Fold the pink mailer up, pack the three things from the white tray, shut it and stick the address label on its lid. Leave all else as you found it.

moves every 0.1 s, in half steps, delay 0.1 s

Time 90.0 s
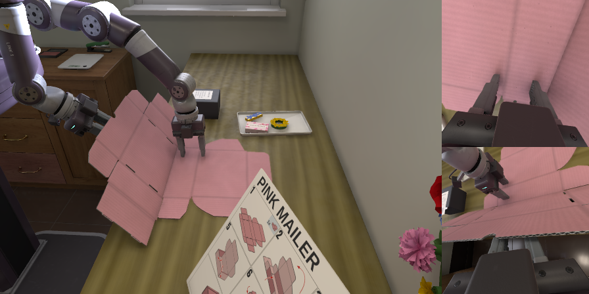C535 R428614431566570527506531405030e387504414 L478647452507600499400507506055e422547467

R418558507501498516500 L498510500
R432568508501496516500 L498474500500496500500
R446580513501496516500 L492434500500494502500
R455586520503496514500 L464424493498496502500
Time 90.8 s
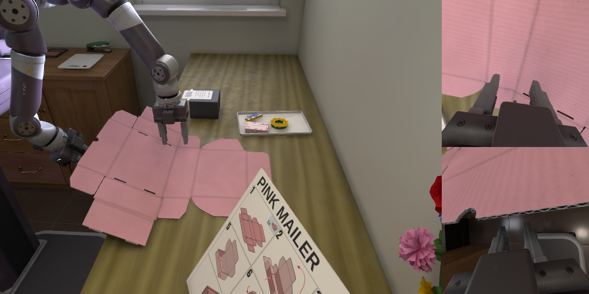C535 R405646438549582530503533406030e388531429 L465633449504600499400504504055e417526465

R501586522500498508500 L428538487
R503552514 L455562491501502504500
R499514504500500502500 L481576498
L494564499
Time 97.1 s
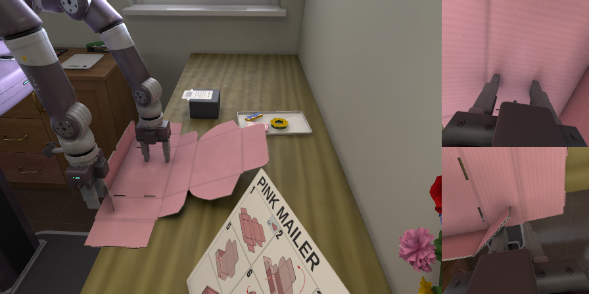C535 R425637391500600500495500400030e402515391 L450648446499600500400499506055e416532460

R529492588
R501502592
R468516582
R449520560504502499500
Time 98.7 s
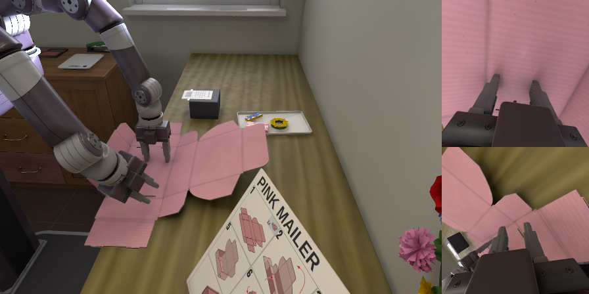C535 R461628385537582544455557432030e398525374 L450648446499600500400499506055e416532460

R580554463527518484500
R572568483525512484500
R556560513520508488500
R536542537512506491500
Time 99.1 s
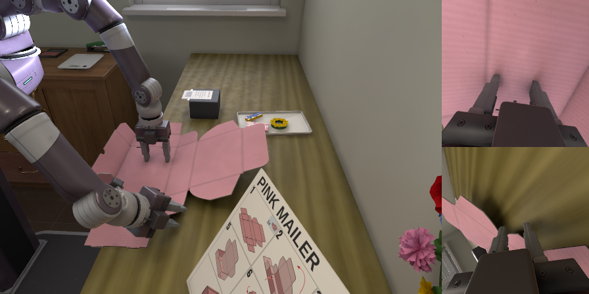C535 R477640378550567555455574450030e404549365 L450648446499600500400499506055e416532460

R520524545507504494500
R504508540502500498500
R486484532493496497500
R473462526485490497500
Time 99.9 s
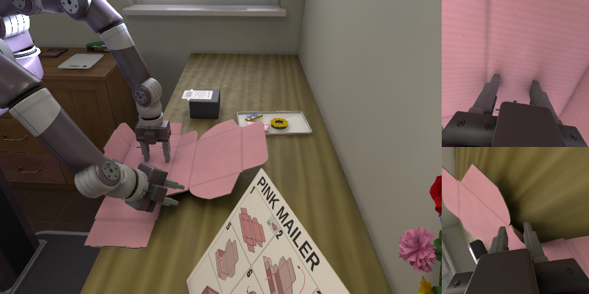C535 R473632393550569552464571440030e402542374 L450648446499600500400499506055e416532460

R479484554473486506500
R484494552471484506500
R491502553471482508500
R497508552473482508500
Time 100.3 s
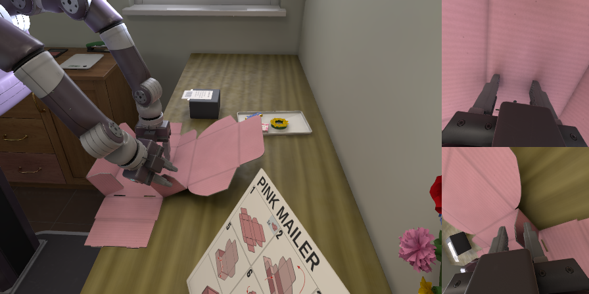C535 R468629404543581541470556423030e400530384 L450648446499600500400499506055e416532460

R503516553474482503500
R507522554476478503500
R512532549476476503500
R514540540476478503500
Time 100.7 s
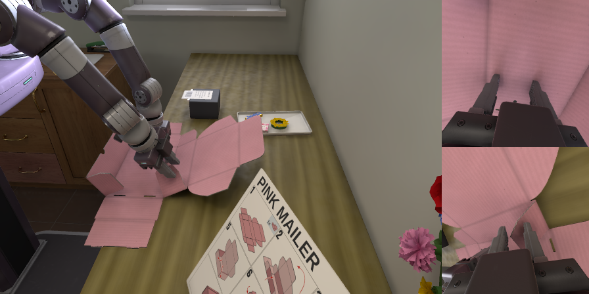C535 R469633415534589530482538409030e404528394 L450648446499600500400499506055e416532460

R514546530478476505500
R516544517480476504500
R510528508488486502500
R503504504496496501500
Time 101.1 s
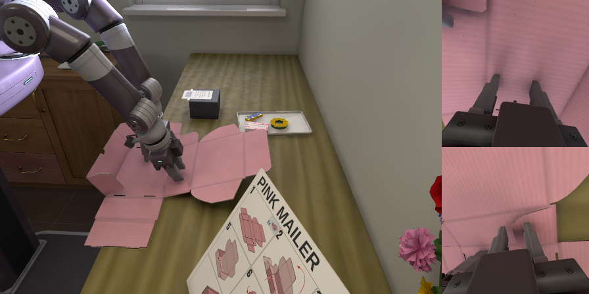C535 R472642421527594521497523403030e412534402 L450648446499600500400499506055e416532460

R493468497
R486438493
R486424491
R486428493
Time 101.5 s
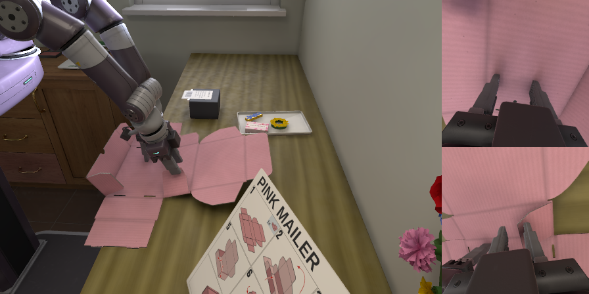C535 R470633420528594521498522402030e410528402 L450648446499600500400499506055e416532460

R493454495
hold
R502500500
hold
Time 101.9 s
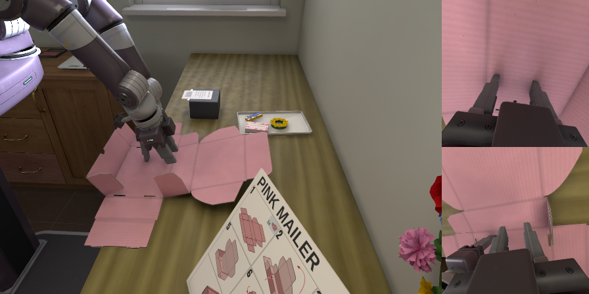C535 R468625419528594521498522402030e407519401 L450648446499600500400499506055e416532460

hold
hold
hold
hold
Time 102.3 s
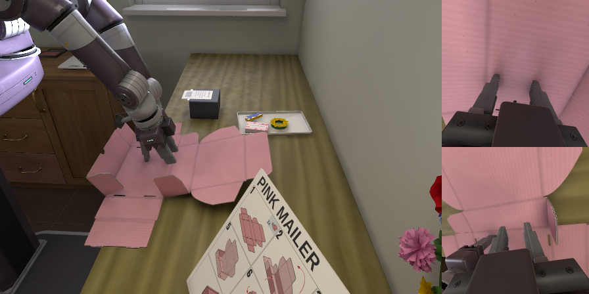C535 R468625419527594521498522403030e407519401 L450648446499600500400499506055e416532460

hold
R487506499488472501525
R475510497477442499500
R471510498475434499500
R471510496476434501500
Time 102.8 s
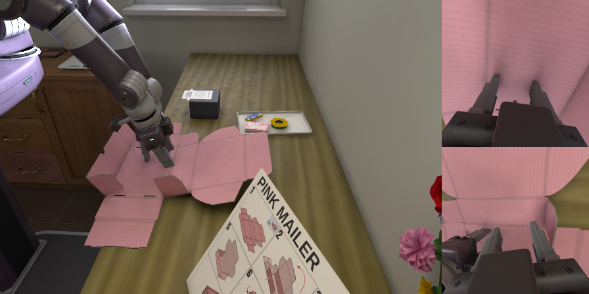C535 R465626419524595518519514403055e407519402 L450648446499600500400499506055e416532460

R471510496476432503500
R473510496478432505500
R473512496481432506500
R471514496481430508500
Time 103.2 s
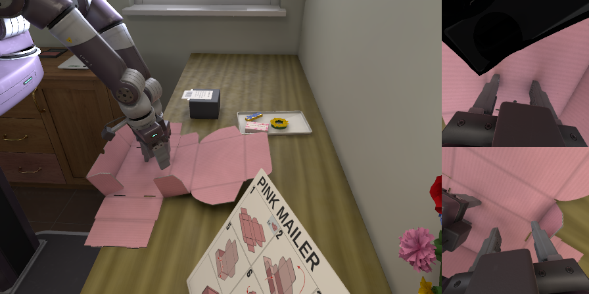C535 R458628418515598511565499424055e406518404 L450648446499600500400499506055e416532460

R471518498483432508500
R469526498486432509500
R469546500488436509500
R472564502491446508500
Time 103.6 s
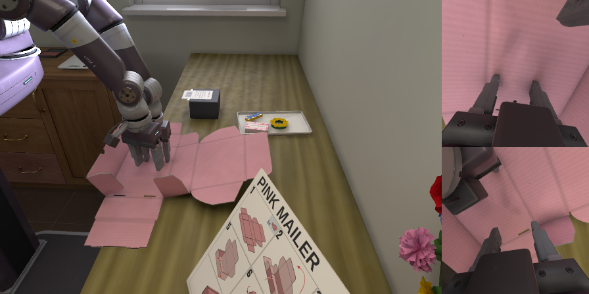C535 R451632417505600504595497469055e406521406 L450648446499600500400499506055e416532460

R480574504495468505500
R491572506
R493558506
R497538505500502500500 L496524503
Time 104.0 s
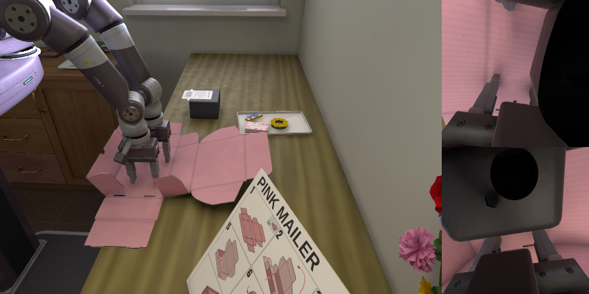C535 R447645418500600500600500496055e409532409 L450648446499600500400499506055e416532460

R499530504 L496504503
L496484503
R498530502 L500478502
hold
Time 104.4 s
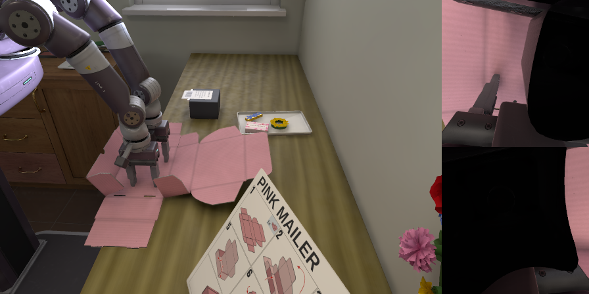C535 R446648418500600500600500495055e409533409 L449647447499600500400499506055e416531460

hold
hold
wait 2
L504502501
L506502501
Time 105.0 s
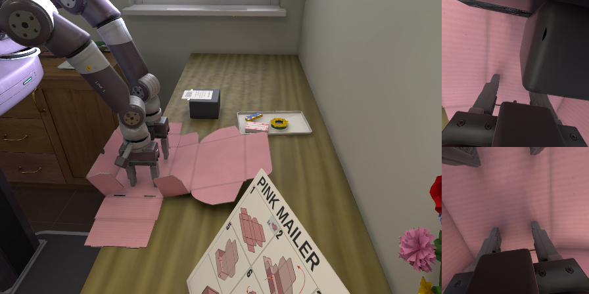C535 R446648418500600500600500495055e410533409 L449645447500600500400500506055e416529460

hold
hold
hold
R497528496 L501480504500500500475
R498524488 L501456504
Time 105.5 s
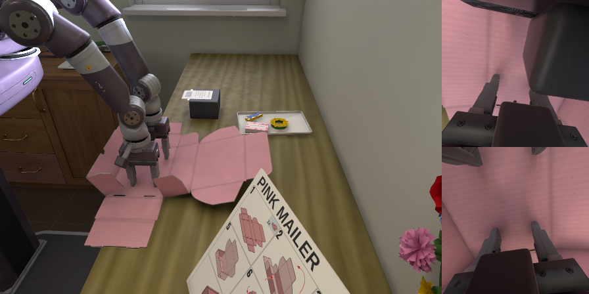C535 R446648418500600500600500495055e410533409 L450645447500600500400500506055e416529460

R497524476 L499448504
R497524464 L495450503
R496524450 L492450502
R494524442 L492450500
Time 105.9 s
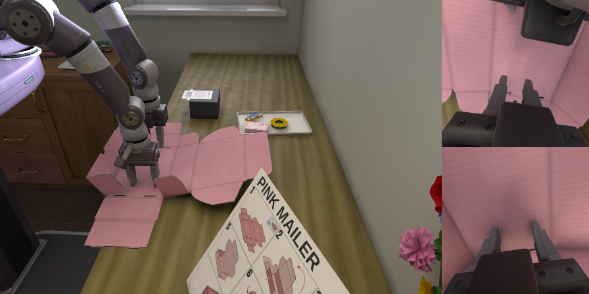C535 R447648417500600501600501495054e410533407 L449635449500600499400500506030e413520462

R501500494500500500500 L502510491 B500500500
R499502496500500500500 L507534492500500500500
L504516497
hold
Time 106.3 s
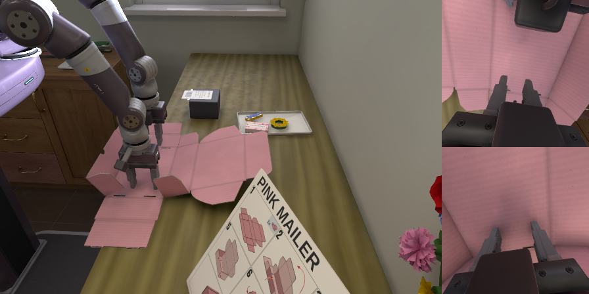C535 R447648415499600502600501495054e410532407 L449633448500600500400500506030e412518462

hold
L479472506495500487506
L457448511490502473500
L440450515490502469500
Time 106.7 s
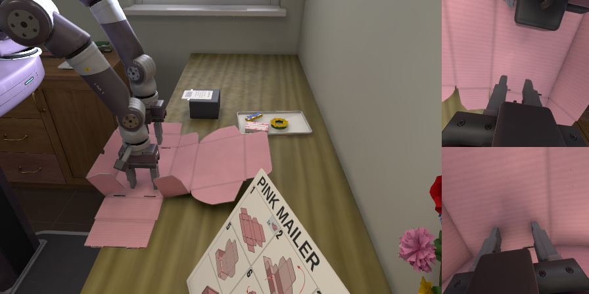C535 R447648415499600501600501495054e410532407 L447631449504600498400504506032e410514463

L430468519490502469500
L426486519490502469500
L424498520490502471500
L424502520488502472500
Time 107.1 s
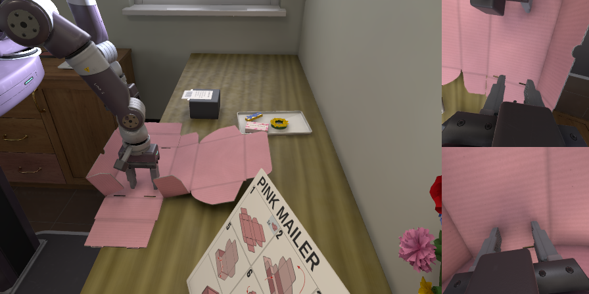C535 R447648415499600501600501495054e410532407 L433623453528595489404529506036e399501466

L424504520488504472500
L428512517488504474500
L439524513491504475500
L474546503495502485500
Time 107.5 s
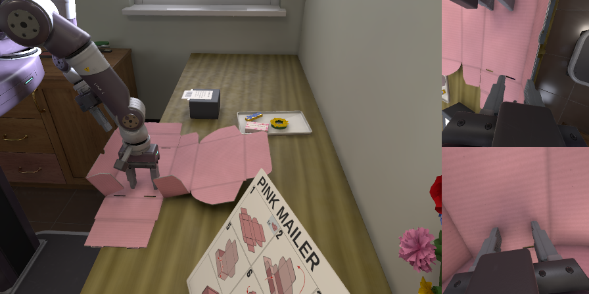C535 R447648415499600501600501495054e410532407 L418624457545588482412546505036e397506465

L509564492
L522556487500500498500
L520538490
L511518496
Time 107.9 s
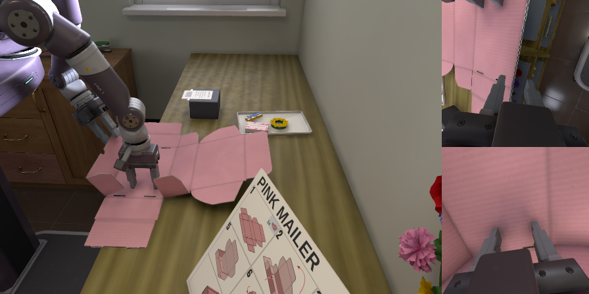C535 R447648415499600501600501495055e410532407 L415636457552582478416554504036e402522462

hold
hold
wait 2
L498498498
hold
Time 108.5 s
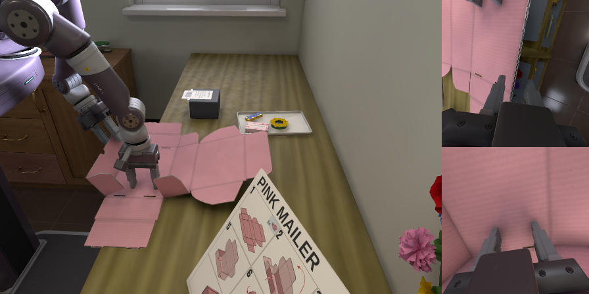C535 R447648415499600501600501495055e410532407 L417638456553582478416555504036e403524461

L498498498
hold
hold
L500498500500500500464
hold
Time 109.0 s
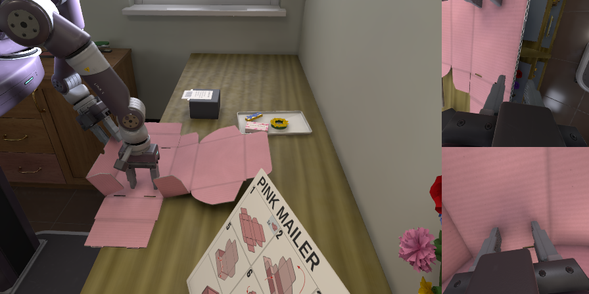C535 R447648415499600501600501495055e410532407 L416638456553582478416555504036e402524461

hold
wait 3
R500500500
R500492500
R500484500 L498500498
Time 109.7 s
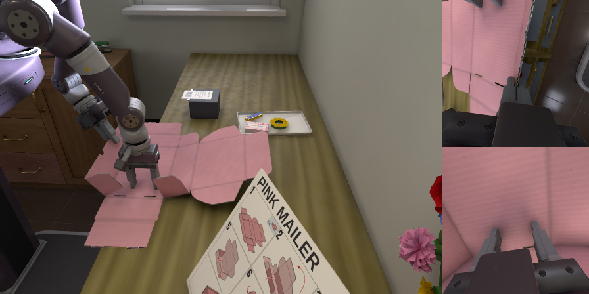C535 R447648415499600501600501495055e410532407 L416638456552582478416555504006e403524461

R499486494 L498500492
R496494489 L497498484
R496498480 L498498472
R494498473498500498500 L497498464
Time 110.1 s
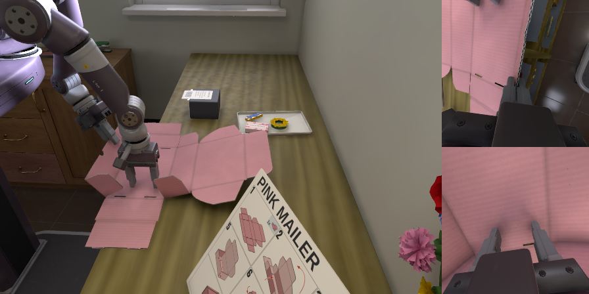C535 R447646414499600501600501495055e409530406 L416638454553582479416555504006e401524459

R493498469 L496498462
R494500473 L496498462498502500500
R496500478 L496500470
R497498486 L498500480
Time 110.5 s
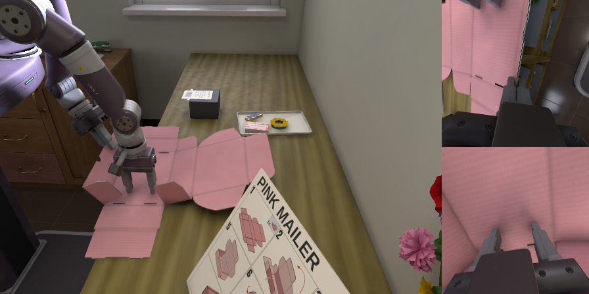C535 R446646408500600501600500495055e409530403 L416638446553582478416555504006e397523451

R497498495 L498500490
hold
R498498500
hold
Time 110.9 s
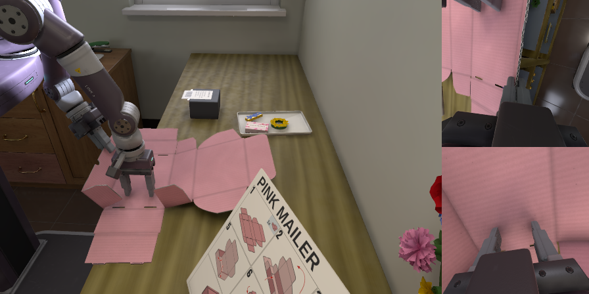C535 R446646406500600500600500495055e409529402 L416638444553582478416555504006e396523448

hold
hold
R496498501
R496496501
L498500500
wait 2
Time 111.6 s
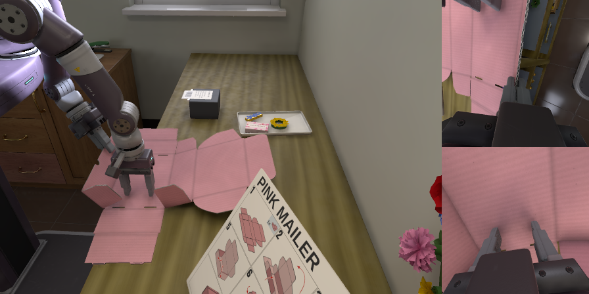C535 R445646406500600500600500495055e409529402 L416638444553582478416555504006e396523449

R498500500 L496500501500504500500
R498500502 L496502501500506500500
R498500502 L496502499500508500500
R498502502498502500500 L496500499500508502500
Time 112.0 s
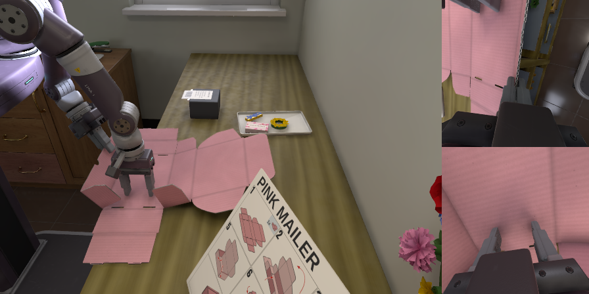C535 R445646407500600500600500495055e409529402 L416638444552582477417555506006e396523449

R498506502
R498510502
R498514500 L498500500500502500500
R498514498
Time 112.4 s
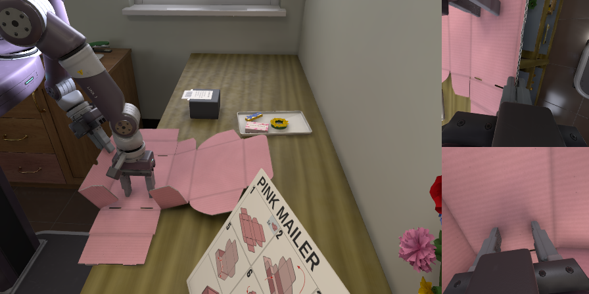C535 R445648407500600500600500494055e410531402 L415638444552582476417555508006e397523450

R498518498 L498502500
R498524498
R498526498500500498500
hold
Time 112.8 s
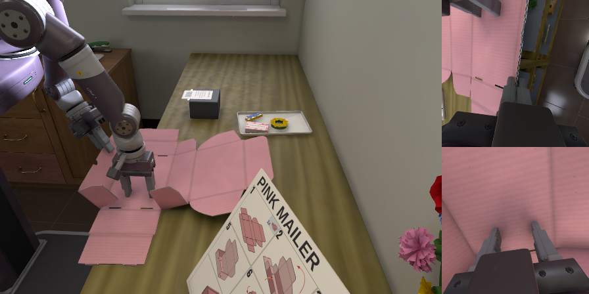C535 R445648407500600500600500494055e410532402 L415638444552582475417555507006e397524450

hold
L502500500500500500500
hold
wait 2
L502500500500500502524
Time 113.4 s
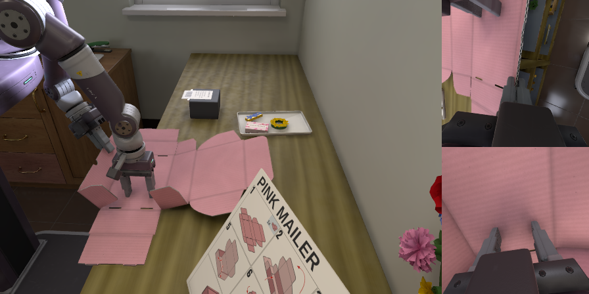C535 R445648407500600500600500494055e410532402 L415638444553581475417556507006e397524450

hold
hold
hold
L502498500
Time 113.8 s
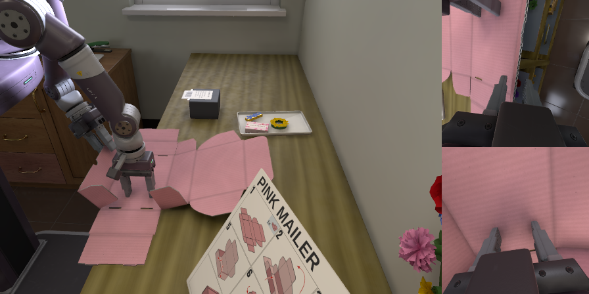C535 R445648407500600500600500494055e410532402 L415638444552582475417555507030e397524450

L486474509499498504500
L466442521496490511500
L467438527488474519500
L479452527483460528500
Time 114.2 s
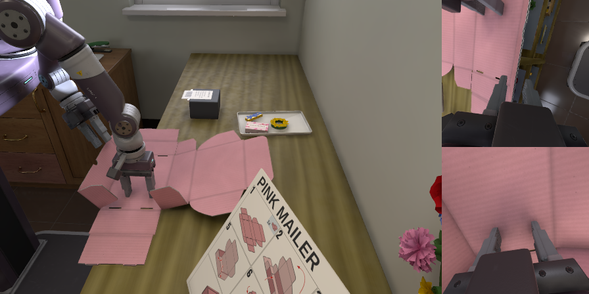C535 R445648407500600500600500494055e410532402 L410630447549584476414551501030e394516452

L490466529482452532500
L494478528484448532500
L495486527488446531500
L497492527492444528500
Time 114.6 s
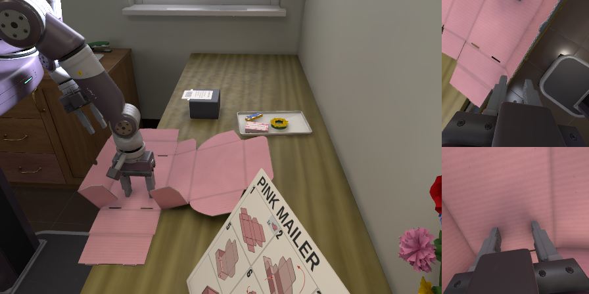C535 R445648407500600500600500494055e410532402 L407623453537591481412528462030e392503460

L497498527494444528500
L499500527494444528500
L499500527495442526500
L499500527499442525500
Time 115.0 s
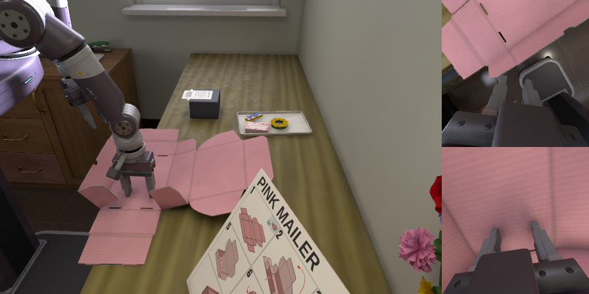C535 R445648407500600500600500494055e410532402 L406622459524597490433508427030e392498465

L499504527501444522500
L499508527501442522500
L501516524501442522500
L501524524502444520500
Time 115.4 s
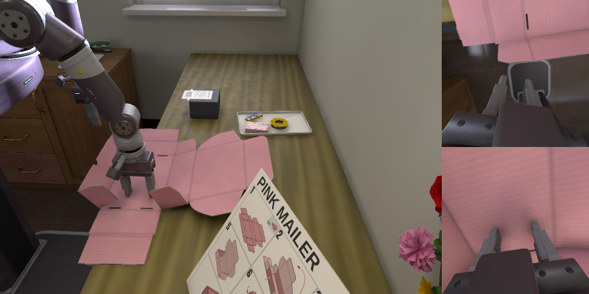C535 R445648407500600500600500494055e410532402 L405624465509600497471500404030e394497469

L501518516503462514500
L501508506
hold
L502500500500500500500
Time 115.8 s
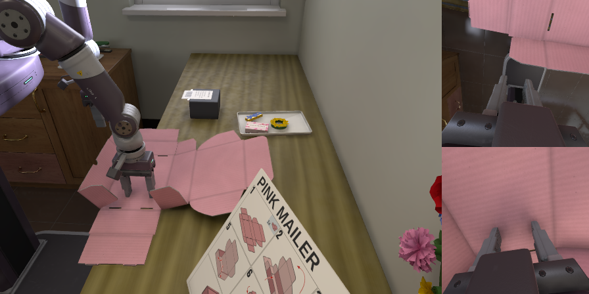C535 R445648407500600500600500494055e410531402 L405627468501600500493500400030e398500471

hold
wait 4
L504500497
hold
hold
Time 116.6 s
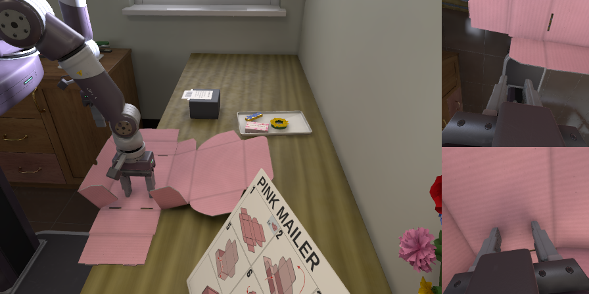C535 R445648407500600500600500494055e410532402 L405627468502600500493500400030e398500471

L506546499500498502500
L509588496500494502500
L511602496500494502500
L515592501500494502500
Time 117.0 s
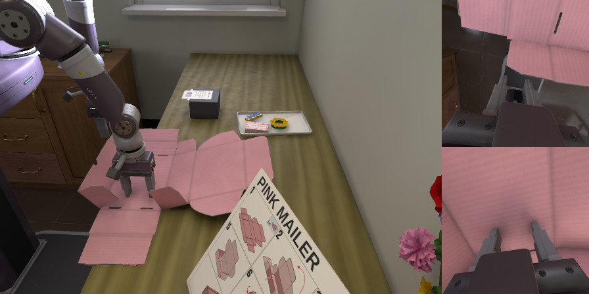C535 R445648407500600500600500494055e410532402 L406639468500600500495500400030e404509469

L529544521
L550486536
L564458523
L569452498
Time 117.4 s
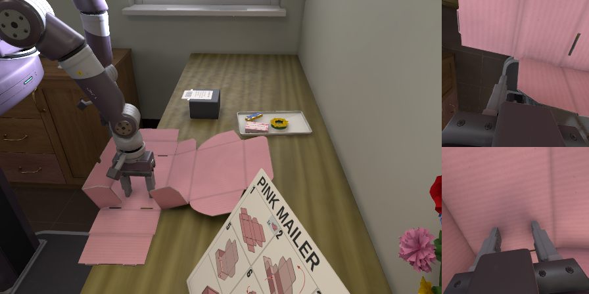C535 R445648407500600500600500494055e410531402 L414644473500600500497500400030e410519473

L567454470
L559460449
L545468431
L528480419
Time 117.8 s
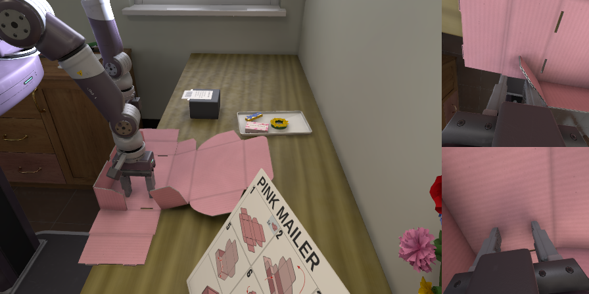C535 R445648407500600500600500494055e410532402 L427635465500600500497500400030e408512471

L506496413
L488508415
L463526432
L451532453496498499500
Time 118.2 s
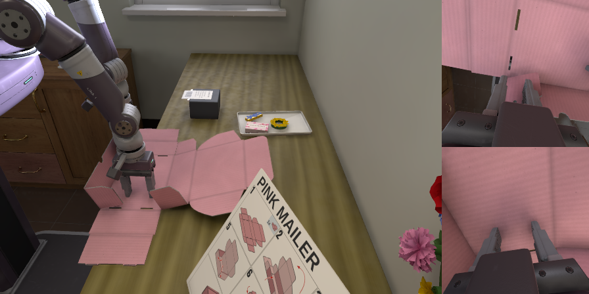C535 R445648407500600500600500494055e410531402 L427635447500600501497501400030e405512459

L477486478487494497500
L517432503476486495500
L548424525468478494500
L567446537466472493500
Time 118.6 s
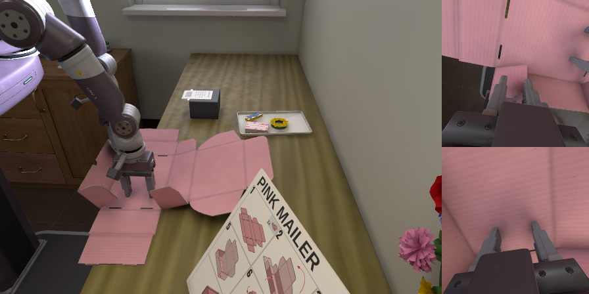C535 R445648407500600500600500494055e410532402 L425628444504599489505489401030e401508459

L580476549467468490500
L585500556472468492500
L588512557474470491500
L586514560473470489500
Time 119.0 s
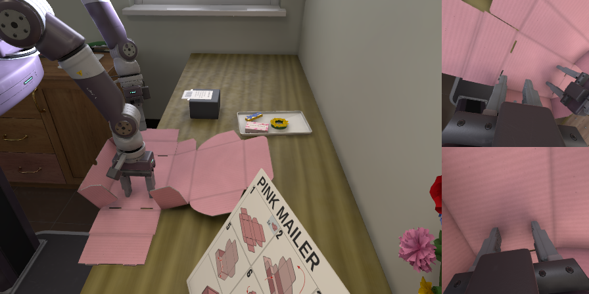C535 R445648407500600500600500494055e410532402 L442624455515593468526465410030e399509477

L586516560475472489500
L586516558475474487500
L587520555475474487500
L586526550473476487500
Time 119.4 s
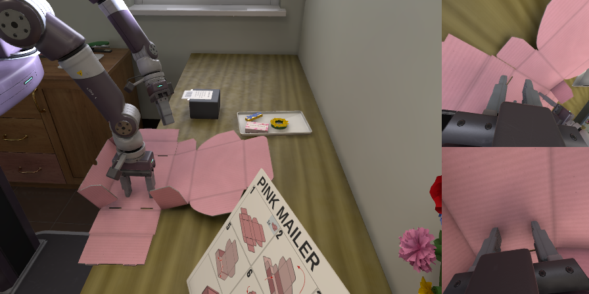C535 R445648407500600500600500494055e410531402 L461628468531583454539445426030e403521490

L583542534472482485500
L577558519474486485500
L567564507477490486500
L552558495481494490500
